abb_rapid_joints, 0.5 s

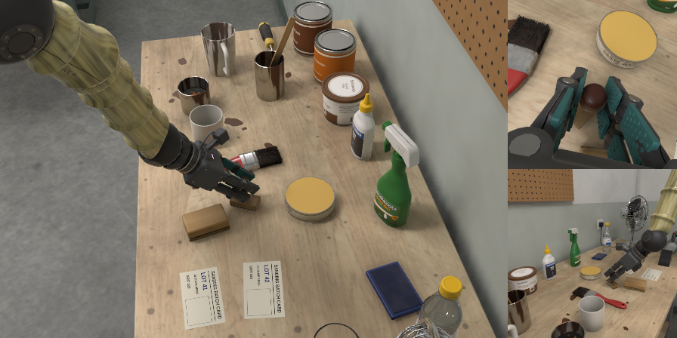R joints 134 22 3 112 -128 -36 -41, 792 -435 60, 54 -40 -74, -60 -80 0, 25. Torso joints 692. Camera 182 -995 965, 53 45 -72, 62 -79 -5
MoveAbsJ [134.3,22.4,2.6,112.2,-128.5,-35.7,-41.3], vmax, fine, tool0;
g_MoveTo 24.9;
Set_torso [692.3];

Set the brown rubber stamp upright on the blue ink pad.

MoveAbsJ [137.1,21.6,1.8,112.7,-125.3,-34.4,-44.0], vmax, fine, tool0;
g_MoveTo 0.0;
